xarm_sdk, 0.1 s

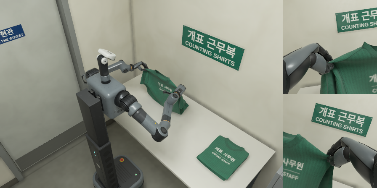R 623 -209 378, 55 42 -72, 81 -6 59, 0, tips 16 45 121, 24 56 125, 6 56 125, -13 50 121. L 622 210 381, 58 -48 -65, -80 -20 -56, 0, tips 18 -40 122, 24 -56 125, 6 -55 125, -13 -49 121. Base. Camera -599 -1172 1668, 48 58 -65, 75 -66 -4
right.set_servo_cartesian([622.6, -209.1, 377.7, 140.9, -21.7, 102.6])
right.set_gripper_position(0)
right.move_thumb(16.4, 44.8, 121.1)
right.move_index(24.3, 56.3, 125.0)
right.move_middle(5.6, 56.4, 124.6)
right.move_ring(-12.8, 49.9, 121.2)
left.set_servo_cartesian([621.6, 210.0, 381.3, -139.2, -30.2, -99.4])
left.set_gripper_position(0)
left.move_thumb(18.1, -40.0, 121.8)
left.move_index(24.3, -56.3, 125.2)
left.move_middle(5.6, -54.9, 124.8)
left.move_ring(-12.7, -49.1, 121.1)
base.move(0.0, 0.0, 0.0)

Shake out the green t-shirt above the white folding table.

right.set_servo_cartesian([595.0, -209.0, 353.2, 143.7, -21.7, 102.2])
right.set_gripper_position(2)
right.move_thumb(20.6, 65.9, 110.8)
right.move_index(23.4, 38.6, 117.4)
right.move_middle(5.6, 47.7, 120.3)
right.move_ring(-13.0, 50.7, 121.2)
left.set_servo_cartesian([594.8, 210.1, 356.8, -141.6, -29.8, -99.7])
left.move_thumb(20.9, -64.0, 110.6)
left.move_index(22.3, -37.6, 117.0)
left.move_middle(5.6, -45.2, 119.9)
left.move_ring(-12.9, -49.1, 121.1)
base.move(0.1, 0.0, 0.0)
